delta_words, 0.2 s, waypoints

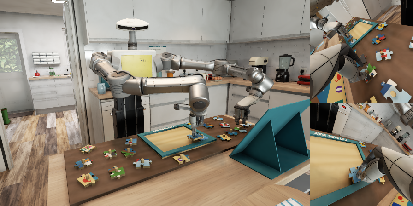R 177 347 805, 2 100 7, 24 -8 97, 0, tips 17 40 134, 17 63 136, 7 47 74, -11 44 65. L 454 347 934, 0 100 0, 94 0 34, 11, tips 15 -32 134, 17 -70 136, 7 -47 80, -11 -44 71. Base. Camera 412, -1 24 97, 100 3 0

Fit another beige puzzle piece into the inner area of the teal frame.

R down 8 near 2 tipaway 0 open 1t501506498i501494498m500500500r500500500 L right 1 down 1 away 1 tipaway 0 open 1t500500500i500500500m500500500r500500500 B500500500
